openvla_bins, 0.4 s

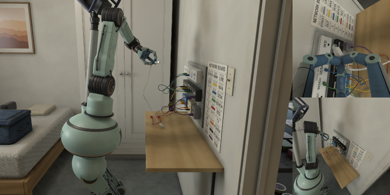R 59 -227 1437, 67 62 -41, -40 76 51, 1, tips 0 -9 131, 10 3 132, -6 2 133. Base. Camera 1344, 1 -97 -23

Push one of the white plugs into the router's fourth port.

139 76 116 128 116 125 0 128 128 128 128 128 128 128 128 129 128 128 128
